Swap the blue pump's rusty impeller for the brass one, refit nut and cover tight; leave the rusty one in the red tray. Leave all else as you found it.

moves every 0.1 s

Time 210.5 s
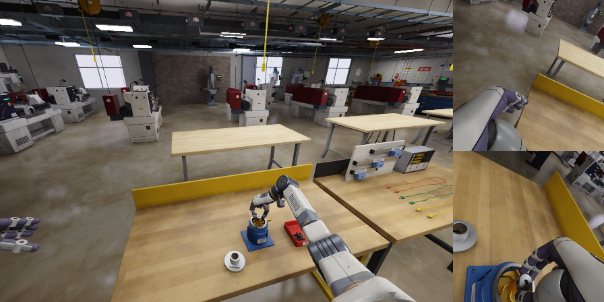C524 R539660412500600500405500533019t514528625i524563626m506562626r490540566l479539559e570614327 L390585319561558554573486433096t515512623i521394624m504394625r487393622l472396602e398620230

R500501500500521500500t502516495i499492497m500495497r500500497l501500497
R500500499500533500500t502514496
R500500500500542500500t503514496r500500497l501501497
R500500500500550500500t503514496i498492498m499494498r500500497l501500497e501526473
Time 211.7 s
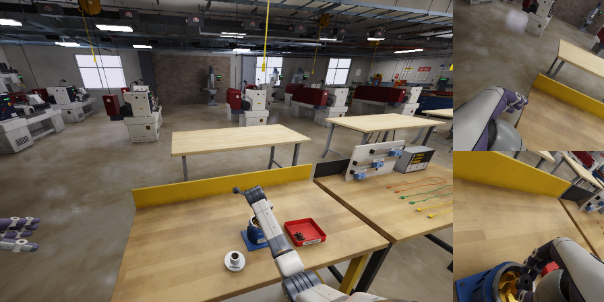C524 R539660412499600500556500583017t514530625i524562626m506561625r490541557l479540552e548631315 L390585319560558554573486433096t515512623i521394624m504394625r487393622l472396602e398620230

R500500501499557499500
R500500501499556500500
R500500501499555500500t504519494r500502499l500501500
R500500501499543499500
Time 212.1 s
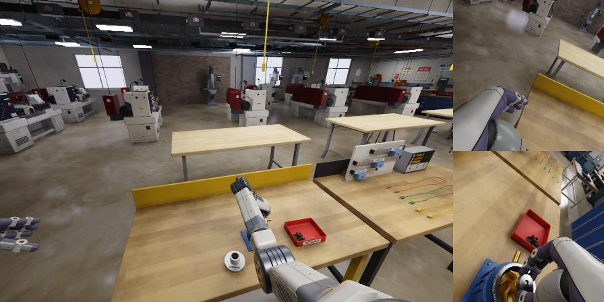C524 R539660412499600501599501511016t513529624i524561625m506561625r490542556l478541551e531619327 L390585319560558554573486433096t515512623i521394624m504394625r487393622l472396602e398620230

R500500500499529499500
R500500500499514500500
Rt506519494
hold
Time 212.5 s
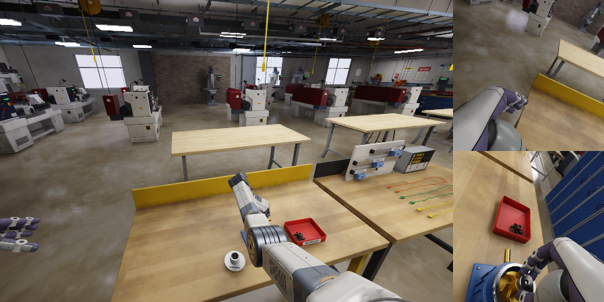C524 R539660412500600501599500484016t513530624i524561625m506561625r490543556l478542551e527609333 L390585319561558554573486433096t515512623i521394624m504394625r487393622l472396602e397620230

hold
R500500501499498500500t503510498i499496499m500497499
R500500501499495500500t499500500i500499500m500499500
R500500500499488500500t499498500i500502500m500502500
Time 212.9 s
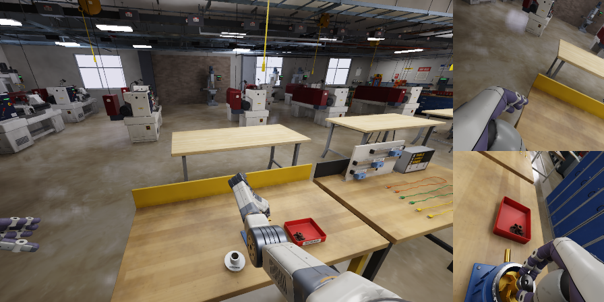C524 R539660412501600500599499487018t513529625i524561626m506562625r490543556l478542551e528610333 L390585319561558554573486433096t515512623i521394624m504394625r487393622l472396602e398620230

R500500500500480501500t500496500i500504500m500504500
R500501500499469501500t501495500i500508500m500507500r500499502l500499501
R500500500499460500500i500506500m500507500r500497503l501498505
R500500500500451500500t501499500m500503500r500499505l500499503
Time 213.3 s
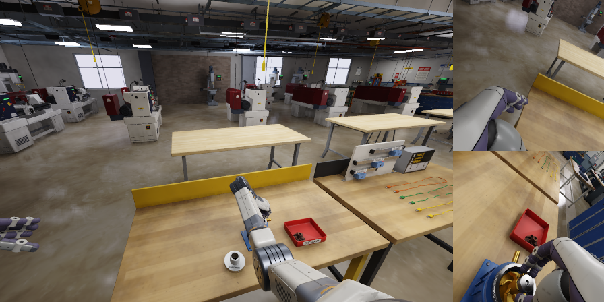C524 R539660412500600500597500526030t514524625i524568626m506568625r490542558l478541553e533622324 L390585319561558554573486433096t515512623i521394624m504394625r487393622l472396602e397620230

R500500499500446500500r500499503l501499505e542532469
R500500499500443500500t501501500r500500502l501499504
R500500500500443500500t501501500r500500502
R501500501500443501500r500500502l500499502
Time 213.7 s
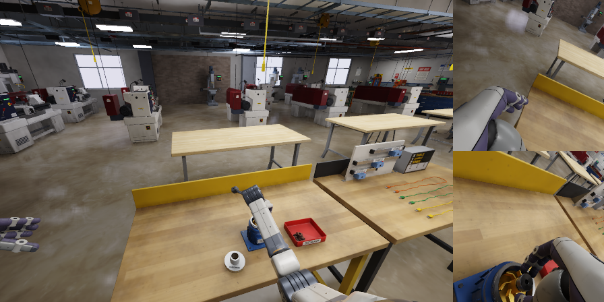C524 R538660411501600499552500585030t514524625i524569626m506569625r490541562l479539558e550632313 L390585319561558554573486433096t515512623i521394624m504394625r487393622l472396602e397620230

R501499501500443501500r500500502l500500502
R500499501500443501500r500500502
R500499500500443501500r500500502
R501500500500443502500r500500502
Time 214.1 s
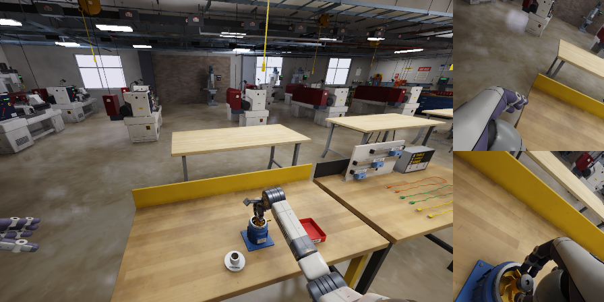C524 R538660411502600500476501597029t515525625i524569626m506569625r490541564l479539560e568629312 L390585319561558554573486433096t515512623i521394624m504394625r487393622l472396602e397620230

R502500501499443502500
R501499502499443502500
R501498502500445501500
R500498501500456502500
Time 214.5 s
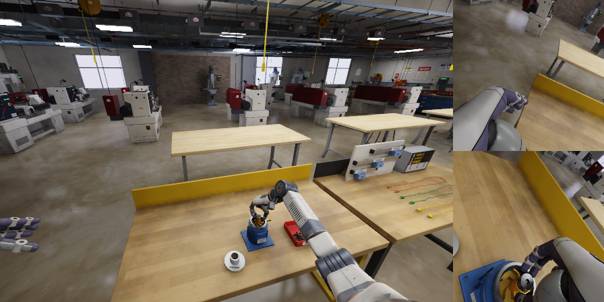C524 R538660411501600500415501552029t515525625i524569626m506569625r490541565l479539560e573618322 L390585319560558554573486433096t515512623i521394624m504394625r487393622l472396602e397620230

R500498500500471502500
R500499500500486501500
R501499500500495500500
hold
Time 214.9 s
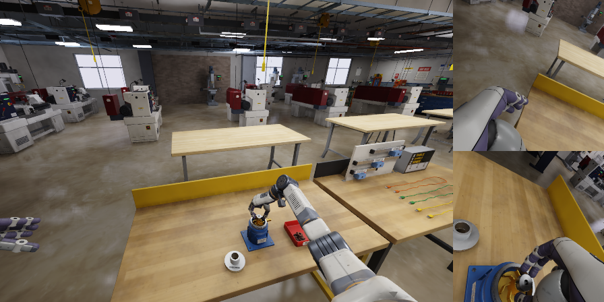C524 R539660412500600500404500528029t515525625i524569626m506569625r490541565l479539560e570612328 L390585319561558554573486433096t515512623i521394624m504394625r487393622l472396602e398620230

hold
hold
Rt500506500i500494500m500496501
hold
R500500500500501500500t500506500i500494500m500495500
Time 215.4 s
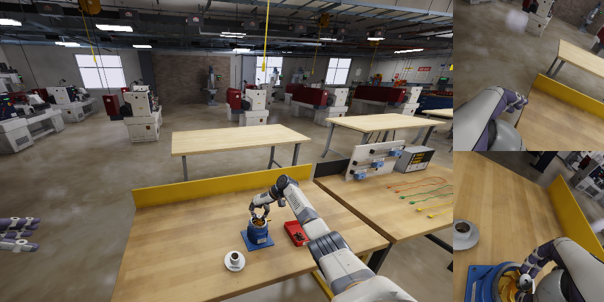C524 R539660412500600500404500528024t515527625i524566626m506567626r490541565l479539560e570612328 L390585319561558554573486433096t515512623i521394624m504394625r487393622l472396602e397620230

R500501500500502500500t500501500i500494500m500494500
R500501500500504500500i500498499m500494499
R500501500500506500500t500503499i499497499m500499499
R501501500500513500500t502516496i498493498m500496498r500500499l500500499
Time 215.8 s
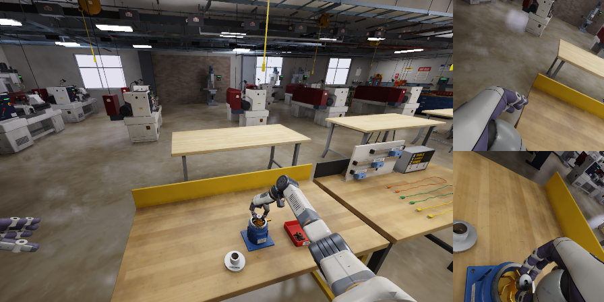C524 R538660412500600500405500532020t514528625i524563626m506562626r490541565l479539560e571613327 L390585319561558554573486433096t515512623i521394624m504394625r487393622l472396602e398620230

R501500500500521500500t503526491i498488496m500491495r500500497l500500497
R500500500500532500500l501500497e509522476
R499500500500541500500t504523492i498486496m499490496r500500497
R499500500500543500500r500500497l501501498
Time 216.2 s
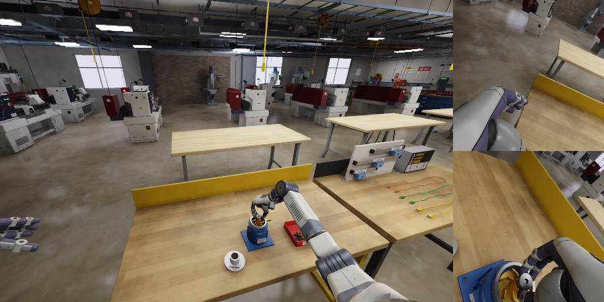C524 R539660412500600500426500567016t513531624i525562626m506562625r490541562l479539557e574621319 L390585319561558554573486433096t515512623i521394624m504394625r487393622l472396602e397620230

R499500500500539500500t506525491i497485495m499489496l501500498
R499500500500536500500t506528489i496484494m500489495r500500497l500500498
R499500500500535500500t507531487i496482493m500488494l500500498
R499500500500530500500r500501497l500500498
